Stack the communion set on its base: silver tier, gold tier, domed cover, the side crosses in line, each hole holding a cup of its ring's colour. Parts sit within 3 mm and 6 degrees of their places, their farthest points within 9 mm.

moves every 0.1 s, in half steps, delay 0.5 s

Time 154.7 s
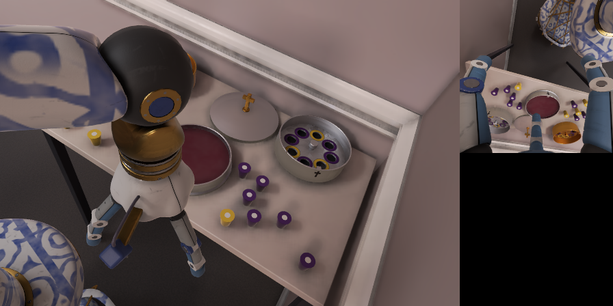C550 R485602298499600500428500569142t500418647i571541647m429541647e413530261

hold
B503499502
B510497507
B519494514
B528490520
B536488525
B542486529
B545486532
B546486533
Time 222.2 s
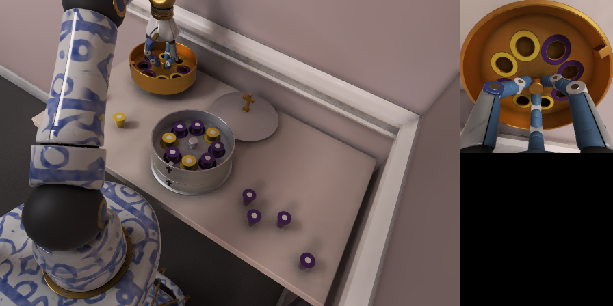C550 R467645455500600500427500568018t500483646i515508646m485508646e450568377

R529472418497484499500
R531482414497482499500
R532486411499482498500
R533490413499482498500
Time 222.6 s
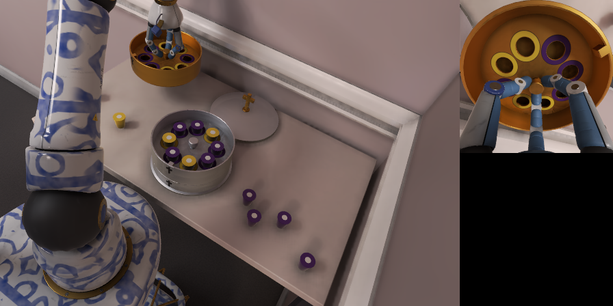C550 R470632445500600501419499559018t500483646i515508646m486508645e450556368

R530490412498482501500
R531492414498482501500
R531492414497484499500
R530490412499484498500
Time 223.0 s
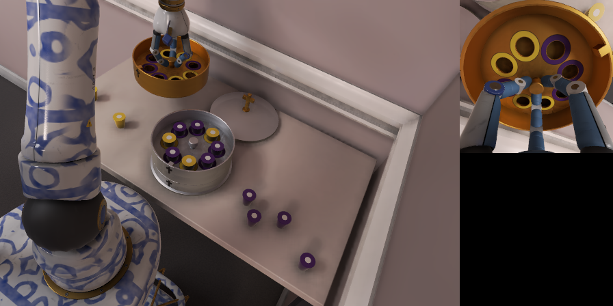C550 R476627427500600500412500548018t500483646i515508646m486508645e452544354

R530492412500482500500
R531494414497482499500
R530496415497482499500
R529498418497484499500
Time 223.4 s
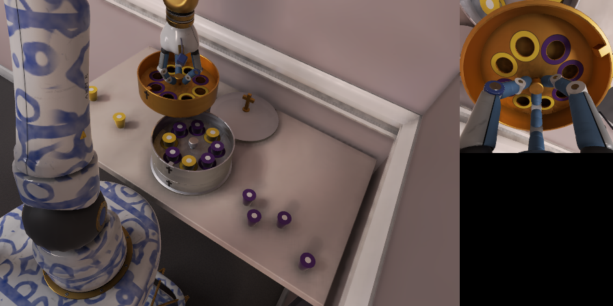C550 R483626408500600501407499536018t500483646i515508646m486508645e454536339

R526502427498486501500
R518508452498490501500
R512512471499492498500
R505508487
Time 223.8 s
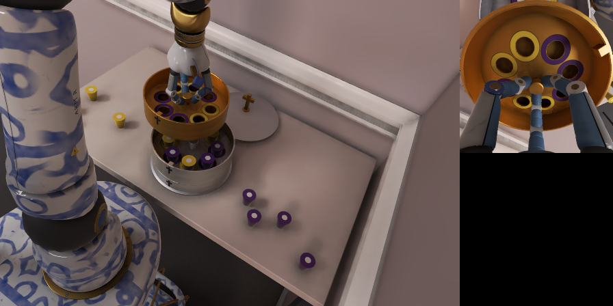C550 R489625390500600500403500523018t500483646i515508646m486508645e455531324

hold
hold
hold
R500500500500502500500
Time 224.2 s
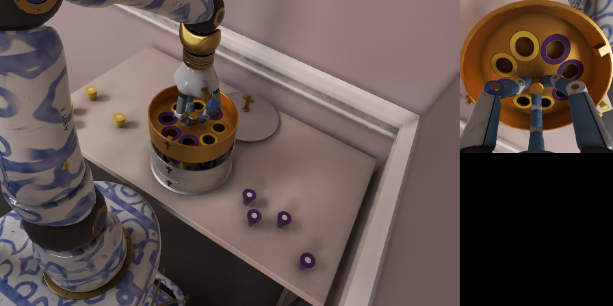C550 R494627376499600500401499514018t500483646i515508646m486508645e455529314

R502504499500504500500
R502508499
R499510498500502500500
R499510498
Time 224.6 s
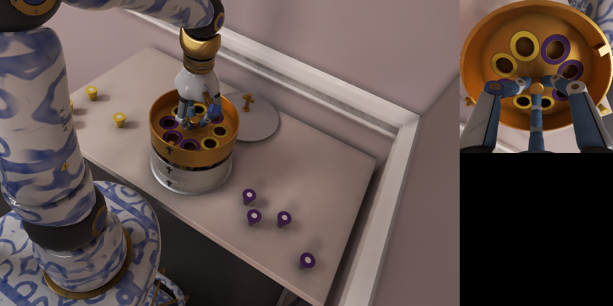C550 R494628375500600500401500513018t500483646i515508646m486508645e455529313

R500508500
R500508500t500520488m523486484
R500506500
hold
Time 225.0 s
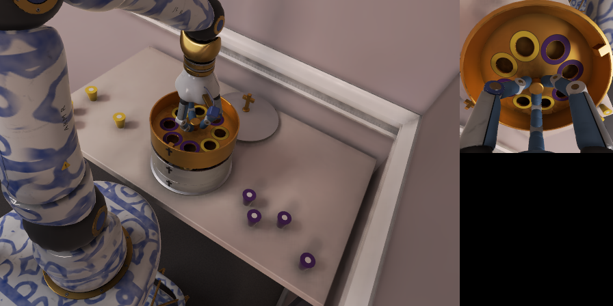C550 R494629375500600500401500515018t500483646i515508646m486508645e455529314

R500498500
hold
hold
R500500500t500511495i487491492m512492493
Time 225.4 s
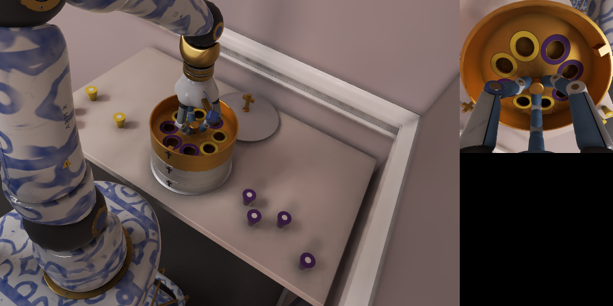C550 R494632375500600500401500515018t500483645i515508646m486508645e456529315

Rt500501500i499500500m501500500
Rt500499500i501500500m499500500
Rt500499500i501501500m499501500
Rt500498499i501501499m499501499
Ri501501500m499501500
hold
Rm499500500
R500488500t500499501i501501500m498501500
R502466499t500498501i502501500
R514448488m498501501
R533440473
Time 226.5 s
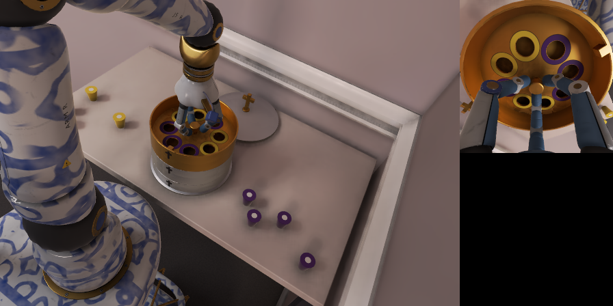C550 R494632375500600500401500515024t500480645i518510646m483510646e456529316

R554448459500502500500t500493501i505503501m494503501
R570468446i506504500m494504500
R575492440498502501500t500494500
R577508439i503502500m497502500
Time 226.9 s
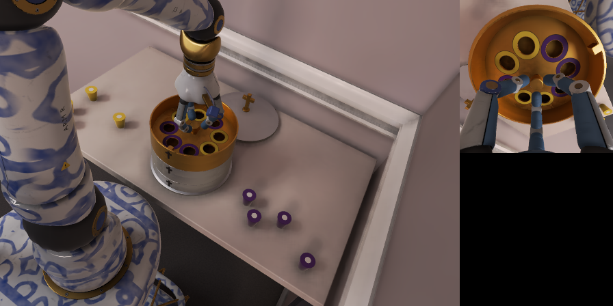C550 R495627375500600500401500515027t500478646i519511646m482511646e455529314

R575522443499502498500t500499500
R570538446
R560558453
R548576460499502498500
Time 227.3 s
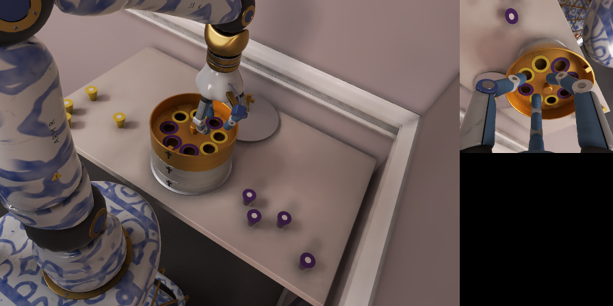C550 R507618365500600501401500516039t500472647i524514647m477514646e455529308

R534586472e531514561
R524594482499502498500e535518566
R513586491
R504566495
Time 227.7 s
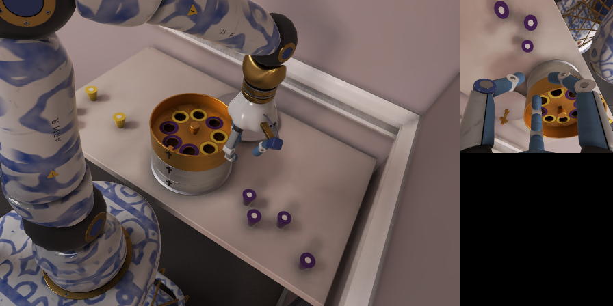C550 R522625353499600501401499517043t500471647i526515647m475515646e458529312

R501540497
hold
hold
R497500499
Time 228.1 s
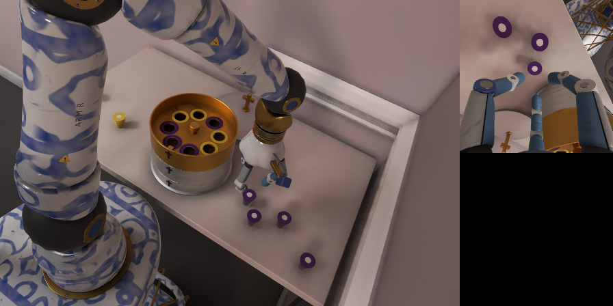C550 R529643348499600500402499518043t500471647i526515647m475515646e466532325

hold
R500506500
R500518500
R498526501
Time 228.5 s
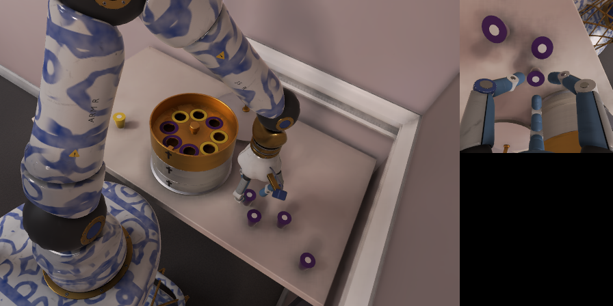C550 R529650347500600500402500518043t500471647i526515647m475515646e470535330

R498522501
R500514500t500505500i496498500m504497500
R502508499m508495500
R500504500t500505500i496497500m504497500
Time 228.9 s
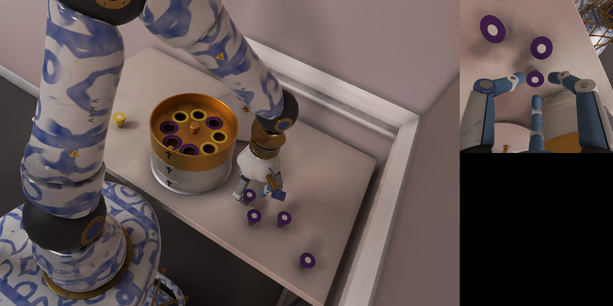C550 R529652347500600500402500518043t500471647i526515647m475515646e470535331

Rt500505500i496497500m504497500
Rt500505500i496497500m503498500
R500498500t500501500i499500500m501499500
R500486500t500503498i495498498m505497498
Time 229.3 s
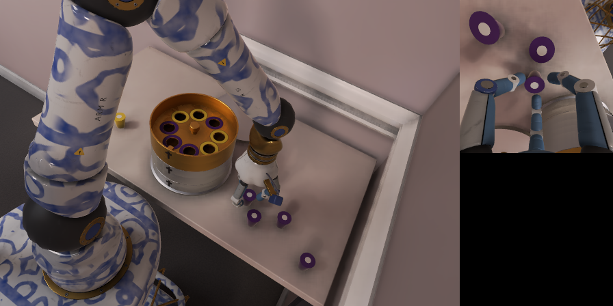C550 R529656347500600500402500518039t500473647i524514647m476514647e472536333

R500464500500502500500t500505497i493496496m508496496
R499436503
R497410507500502500500t500506498i493496497m508495497
R492398513500502500500
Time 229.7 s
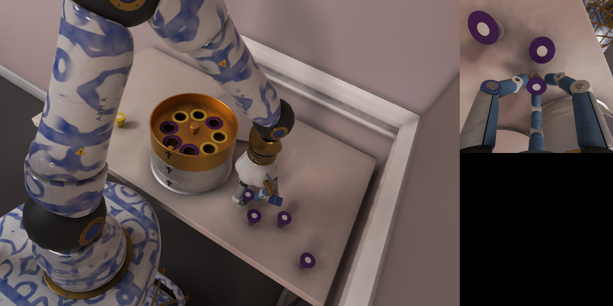C550 R529656347500600500402500518030t500477647i521512647m480511647e473536333

R488394518500504500500
R481400529
R474408544499502503500
R464428558499502503500
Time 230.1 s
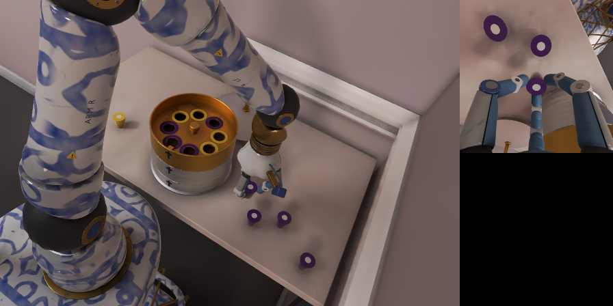C550 R529646348500600500402500519028t500478646i520511646m482511646e469534329

R455450573498504501500
R448476583
R445498590501502502500
R445518590501502502500
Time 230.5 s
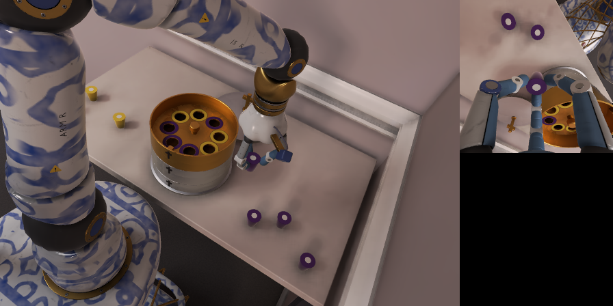C550 R526624353501600500402501521028t500478646i520511646m482511647e461530317

R448534583501504502500
R459544564
R477546537
R490534514
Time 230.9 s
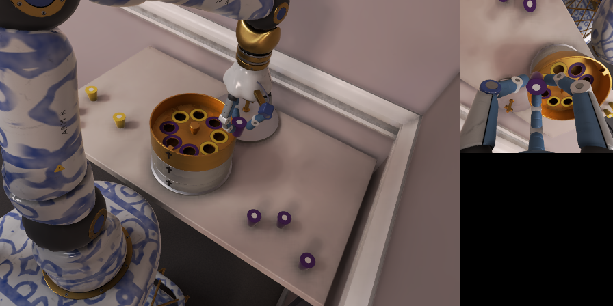C550 R516616368500600499403501523028t500478646i520511646m482511647e458530316

R498516504
hold
hold
hold
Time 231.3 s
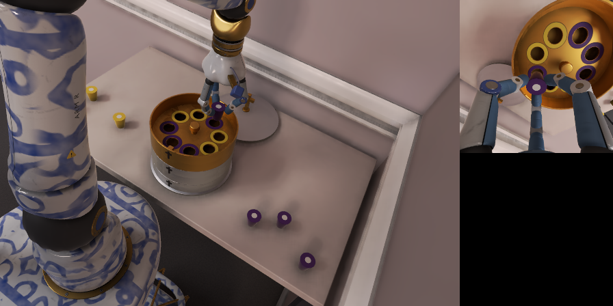C550 R506623384500600499403500525028t500478646i520511646m482511647e458531325

R502510496
R504520495
R503522498e496502512
R500518500t500504499i495497499m506496498
R500512500t500501499i498499499m502499499
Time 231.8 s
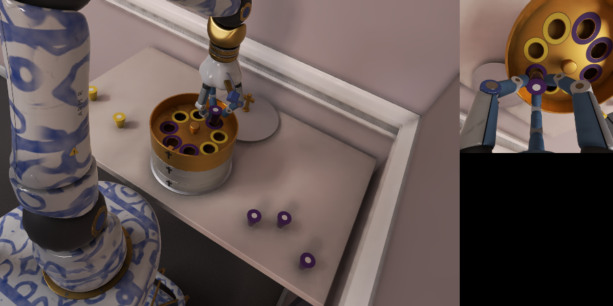C550 R506626385500600500403500525028t500478646i520511646m482511647e459532327

R500508500t500499500i501500500m499500500
R500504500t500499500i501501500m499501500
R500502500t500498500i502501500m498501500
Rt500498500i502501500
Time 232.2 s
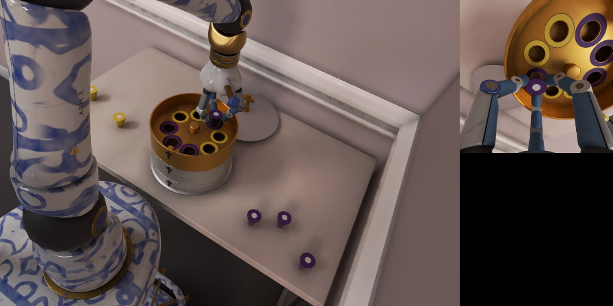C550 R506630384499600500403500525028t500478646i520511646m482511647e459532329

R500500500t500498500m498501500
Rt500498500m497502500
hold
R500496500i501501500
